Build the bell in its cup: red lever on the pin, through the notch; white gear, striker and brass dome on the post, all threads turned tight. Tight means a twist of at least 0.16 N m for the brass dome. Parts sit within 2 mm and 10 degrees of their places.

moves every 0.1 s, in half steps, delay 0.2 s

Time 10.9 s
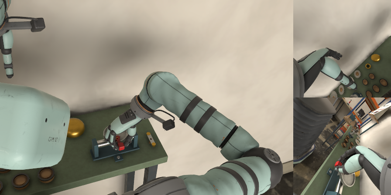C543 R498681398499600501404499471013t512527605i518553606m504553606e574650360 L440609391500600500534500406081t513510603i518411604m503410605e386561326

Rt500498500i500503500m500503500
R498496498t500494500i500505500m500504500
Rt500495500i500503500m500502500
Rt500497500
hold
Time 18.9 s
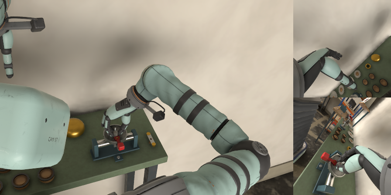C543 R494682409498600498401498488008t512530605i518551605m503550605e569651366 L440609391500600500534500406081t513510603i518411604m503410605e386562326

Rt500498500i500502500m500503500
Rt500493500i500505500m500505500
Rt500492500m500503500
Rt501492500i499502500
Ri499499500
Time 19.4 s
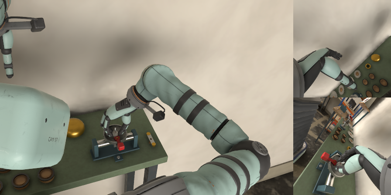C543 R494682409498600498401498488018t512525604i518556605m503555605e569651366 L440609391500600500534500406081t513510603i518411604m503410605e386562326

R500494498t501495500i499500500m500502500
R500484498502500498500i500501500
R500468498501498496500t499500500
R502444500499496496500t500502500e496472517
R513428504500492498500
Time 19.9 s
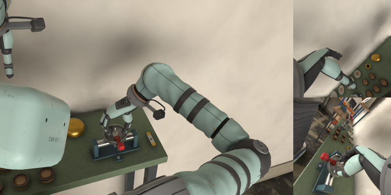C543 R495679410499600499401499488026t513519604i518557605m503557605e569648367 L440609391500600500534500406081t513510603i518411604m503410605e386562326

R543444520502486500500t500502500
R574476533500482500500
R582522536500480500500
R578560535502480500500
R565576528502482500500
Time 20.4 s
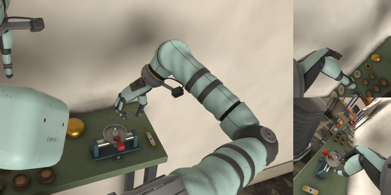C543 R508671416500600499403500475023t513521604i518557605m503557605e571641368 L440609391500600500534500406081t513510603i518411604m503410605e386561326

R550578521500484498500
R528560512502490498500
R510538502502496498500
R504518497
hold
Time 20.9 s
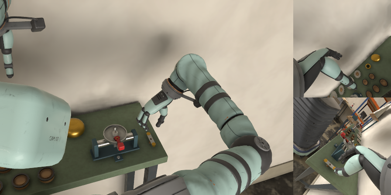C543 R520688422500600500407499463023t513521604i518557605m503557605e569649367 L440609391500600500534500406081t513510603i518411604m503410605e386561326

hold
hold
hold
R497502490
R498510484
R497520480
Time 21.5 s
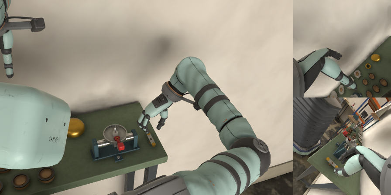C543 R520690421500600500407500463023t513521604i518557605m503557605e569649366 L440609391500600500534500406081t513510603i518411604m503410605e386561326

R497528482t500502500i500497500m500498500
R498526488t500505500i500495500m500496500
R499518494i500495500m500496500e491520495
R498508498t500504500i500495500m500496500
Rt500504500i500495500m500496500
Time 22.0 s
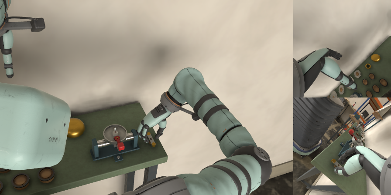C543 R520697418500600500407500463016t513525604i518553605m503554605e569654363 L440609391500600500534500406081t513510603i518411604m503410605e386561326

Rt500504500i500495500m500496500
R499496496t500504500i500494500m500495500
Rt500499500i500499500m500495500
Rt500503499i500497499m500500499
Rt500509498i499495498m500499499
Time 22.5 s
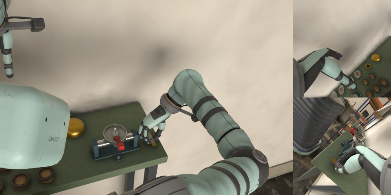C543 R520697418500600500407500463009t513527605i518549606m503549606e569654363 L440609391500600500534500406081t513510603i518411604m503410605e386561326

Rt501514496i499492497m500498498
Ri499491497
Rt502513495i500490496m500495498
Rt501513496
R500494498
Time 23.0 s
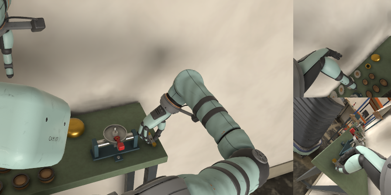C543 R520697418500600500407500463007t513529604i517548606m503550605e569654363 L440609391500600500534500406081t513510603i518411604m503410605e386561326

R500484498
R498472498500504500500
R495454497500524500500
R489438494500546500500
R478436489500566500500
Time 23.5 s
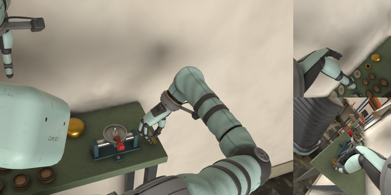C543 R520692418500600500404500471007t512528605i518548605m503549605e571651362 L440609391500600500534500406081t513510603i518411604m503410605e386561326

R468440487500578500500
R459448484502582502500e534472469
R453456483502584502500e525470478
R449464482500584502500e512466496
R444472478500582502500t503513495i499491497e498470514
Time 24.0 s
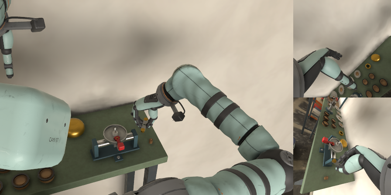C543 R511677415501600500409501541007t512528605i518548605m503549605e581642355 L440609391500600500534500406081t513510603i518411604m503410605e386562326

R438480477500580502500e477486538
R438486477500576502500e461506552
R451494483500558502500e459514549
R466500489500534502500
R483504493500516502500
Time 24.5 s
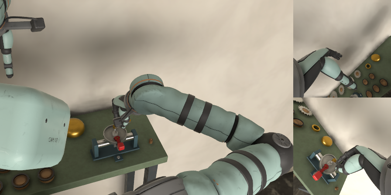C543 R495673410501600500456500590007t514529604i518548606m503549605e575639364 L440609391500600500534500406081t513510603i518411604m503410605e386561326

R495504495
hold
R500498498
hold
hold
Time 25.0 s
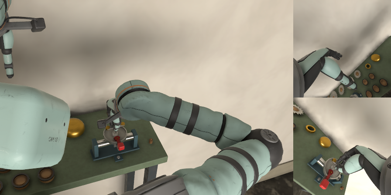C543 R493675410500600500463500593007t514529604i518548606m503549605e573641366 L441609391500600500534500406081t513510603i518411604m503410605e386561326

hold
hold
R499498496502500502500
R499502496503500506500t500513496
R499504496
R500502498
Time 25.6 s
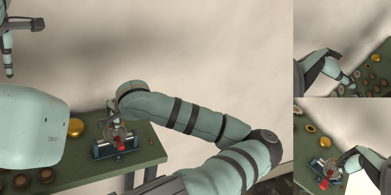C543 R493675410499600501463499593007t514529604i518548606m503549605e574642365 L440609391500600500534500406081t513510603i518411604m503410605e386561326

R500502498
R500502498
hold
hold
hold
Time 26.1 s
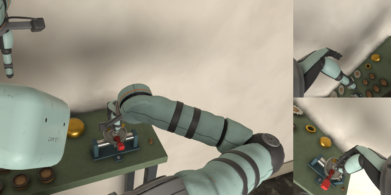C543 R493677410497600501463498593007t513528604i518548606m503549605e574643364 L440609391500600500534500406081t513510603i518411604m503410605e386561326

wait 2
R497504496502506500500
R497510496502508500500
R497512496500506500500
R500510498t502510497i499493497m501497499
R500506498t501503499i500498499m500499499
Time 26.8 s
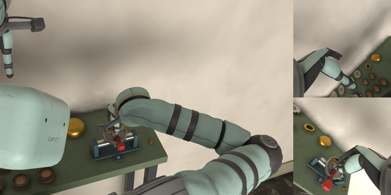C543 R493679410497600502467497594007t513528604i518548606m503549605e573645364 L440609391500600500534500406081t513510603i518411604m503410605e386561326

Rt500499500i500501500m500501500
Rt500499500i500501500
Rt500498500i500502500m500502500
Rt500498500i500502500m500503500
Rt500496500i500506500m500505500
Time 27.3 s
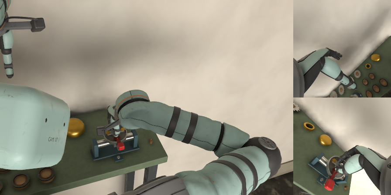C543 R493680410497600502467498594011t513526605i518550606m503551605e573646364 L440609391500600500534500406081t513510603i518411604m503410605e386561326

Rm500504500
hold
Ri499501500
R499494496500498500500t500495500i499502500m500502500
R499484496498494498500t500488500i500507500m500507500
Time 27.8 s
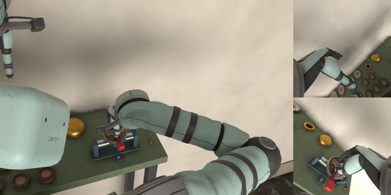C543 R493680410497600502467497594018t513524604i518555606m503555605e573645364 L440609391500600500534500406081t513510603i518411604m503410605e386561326

R494474501495486497500t500481499i500513499m500513500
R474466512498474498500t500481500i500517500m500515501
R451466524500458500500t500483500i500518500m500517500
R430490535500442500500t500486501i500518500m500519500
R418518543500428498500t500489500i500511500e429550541
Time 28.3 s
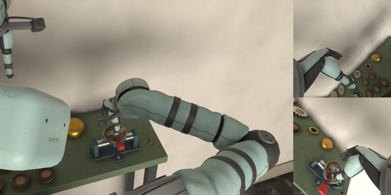C543 R488674413499600499448500586055t513504604i518573606m503571606e570643369 L440609391500600500534500406081t513510603i518411604m503410605e386561326

R414536544502422500500i500507500
R417546541502422502500
R427548538502432502500
R440546529502448500500
R460538516502468500500
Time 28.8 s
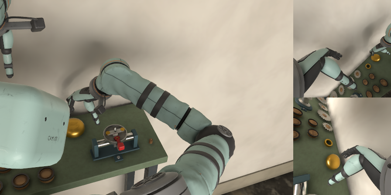C543 R466684425500600499406500533079t513493604i518585605m503585605e548654379 L440609391500600500534500406081t513510603i518411604m503410605e386561326

R481526505502484502500
R494514499
hold
hold
hold
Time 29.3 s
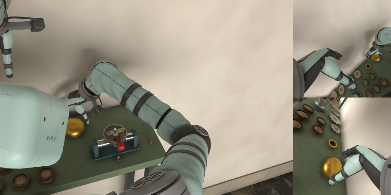C543 R461691428500600500402500517080t513493604i518585605m503585605e540658381 L440609391500600500534500406081t513510603i518411604m503410605e386561326

hold
R500504498
R502512498
R499522496
R499528496
R499522496
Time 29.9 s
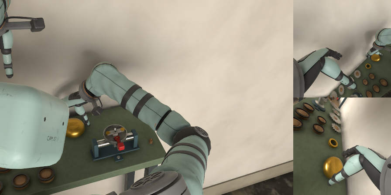C543 R461693428500600500402500518080t513493604i518585605m503585605e540659380 L440609391500600500534500406081t513510603i518411604m503410605e386561326

R500512498t500503500i500499500m500497500
R498504498t500505500i500496500m500495500
R497502496t500505500
Rt500505500i500496500m500495500
R500498498t500505500i500496500m500495500
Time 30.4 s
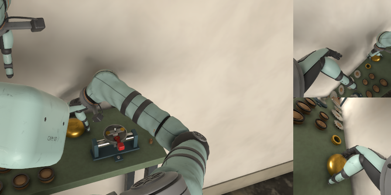C543 R461698428500600500402500518073t513497605i518582606m503582605e540661379 L440609391500600500534500406081t513510603i518411604m503410605e386561326

Rt500505500i500496500m500495500
Rt500505500i500496500m500495500
Rt500503500i499500500m500499500
Rt500509501i500496501m500498500
Rt500516501i500492501m500496500
Rt500518500i500490501m500494500
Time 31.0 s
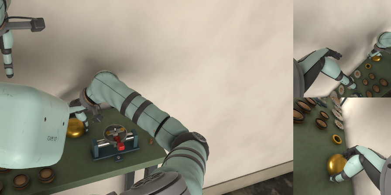C543 R461699428500600500402500518064t513501604i517578606m503577605e540661379 L440609391500600500534500406081t513510603i518411604m503410605e386561326

R499494496i500490500
R499484496500498500500m501493499
R503470495500494500500
R520448487502484500500
R539430476502474500500
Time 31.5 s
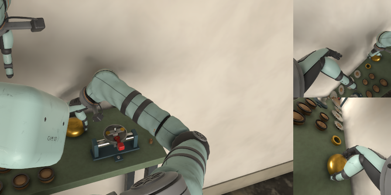C543 R461696427500600500401500516062t513503605i518578606m504577605e540660380 L440609391500600500534500406081t513510603i518411604m503410605e386561326

R558422467500464500500e543464502
R571424459498458498500
R578430456498454498500
R582438455498454500500
R580454455498460500500
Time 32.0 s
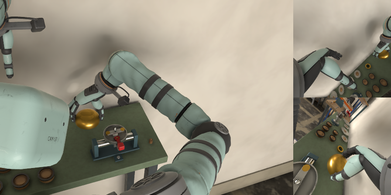C543 R478677419500600501402500482062t513503605i518577606m504577605e554649379 L440609391500600500534500406081t513510603i518411604m503410605e386561326

R572470457500468498500
R550494470500478498500
R528512484498486498500
R511512492
R501506496
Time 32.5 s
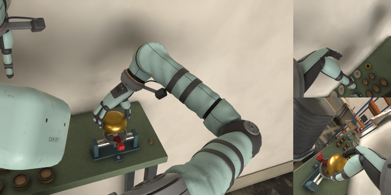C543 R494672410500600500410500457062t513503605i518577606m504577605e564643373 L441609391500600500534500406081t513510603i518411604m503410605e386561326

hold
hold
Rt502516500m499494500
hold
hold
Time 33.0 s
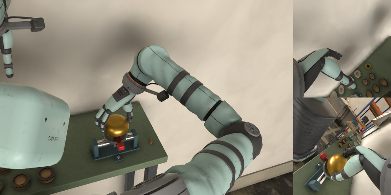C543 R494674410500600500410500457062t513503605i518577606m504577605e565644373 L440609391500600500534500406081t513510603i518411604m503410605e386561326

hold
R498498498
R497498496
R497500496
R497504496
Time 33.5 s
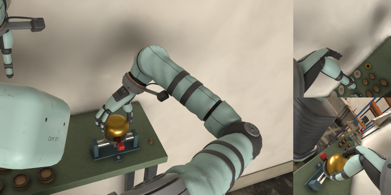C543 R494674410500600500410500457062t514503605i518577606m503577605e565644373 L440609391500600500534500406081t513510603i518411604m503410605e386561326

R497508496t500516499
R499508496
R500508498
R500508498
R499506496
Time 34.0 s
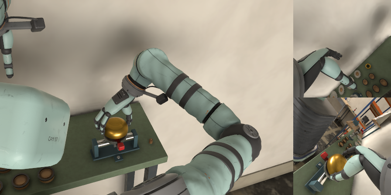C543 R494677410500600500410500457062t514503605i518578606m503577605e564646373 L440609391500600500534500406081t513510603i518411604m503410605e386561326

R499506496
R498504498502500500500
hold
Rt499516500
R500498498
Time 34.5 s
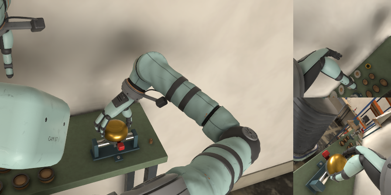C543 R494679410500600500410500457062t514503605i518578605m503577605e564647372 L440609391500600500534500406081t513510603i518411604m503410605e386561326

hold
R500498498500520498500t499519499i500488501m501492500
R500498498500558498500t499520499i500487501e528508471
R499498496500584500500t500521498i499486500m500491499
R499498496500592500500
R500498498500570500500t501511500i500493500m500495500
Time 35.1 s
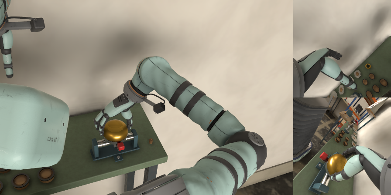C543 R494679410501600500400501493061t512503605i518577606m504577605e570647367 L440609391500600500534500406081t513510603i518411604m503410605e386562326

R498498498502532502500t501500500i501500500m501500500
Rt500499500i501501500m500501500
Rt500499500i500502500m500502500
Rt500499500i500503500m500503500
Rt500498500i500503500m500503500
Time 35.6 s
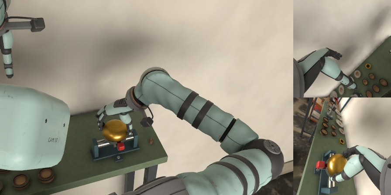C543 R494679410500600500403500524065t512500604i519579605m504579605e574646363 L440609391500600500534500406081t513510603i518411604m503410605e386562326

R499496496t500496500i500503500m500504500
Ri500501500
Rt500497500i499501500
hold
R500488498i499501500
R500470498
R505464495
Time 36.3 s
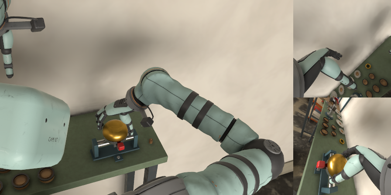C543 R494678410500600500403500524075t512496604i518583605m504583605e574645363 L440609391500600500534500406081t513510603i518411604m503410605e386562326

R515474492500502500500
R515492490
R507506493
R514510510500498500500
R531506534500492500500e494514501
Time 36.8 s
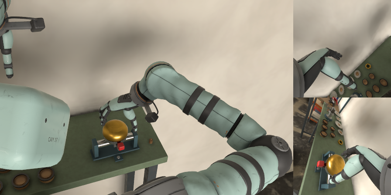C543 R497674408500600500403500525075t512495604i518583605m504583605e577641361 L440609391500600500534500406081t513510603i518411604m503410605e386561326

R550500533500490500500e503506493
R564500510500490498500e519494477
R561500478500490498500i500494501
R542500447500490498500i501491502
R512504431500490498500i502489503
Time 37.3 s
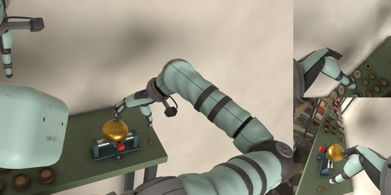C543 R509675413499600500402499517079t512495604i514591603m504583605e580641356 L440609391500600500534500406081t513510603i518411604m503410605e386561326

R476506433499488496500i504490503
R447504460499488494500i503494502
R432504494497488496500i502501500m500505501
R438504530498488498500i501504499
R457504561500490498500m499516501
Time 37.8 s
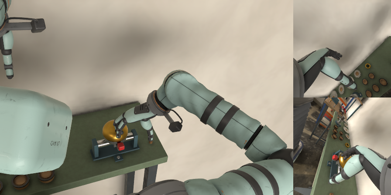C543 R503674401499600500400499508067t512496604i518580606m506570603e581640356 L441608390500600500534500406081t513510603i518411604m503410605e386562326

R489510575500490498500m497514501
R522506565500490498500m497508500
R550498539500492498500m497504500
R567496504502492498500m499497500
R561498473502490498500i500492502m501495500e529492467
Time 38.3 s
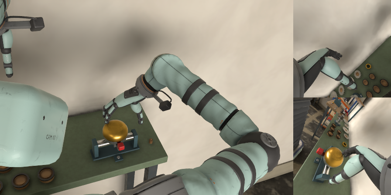C543 R503675417499600499400499498080t512495604i518589603m503590605e573643365 L440609392500600500534500406081t513510603i518411604m503410605e386561326

R540500445502488498500i501490503m501495500
R508504434499488496500i504489504
R474506439499488496500i503491503
R448504461499488496500i502499501m501501501
R430504492499488496500i501503499m501507501
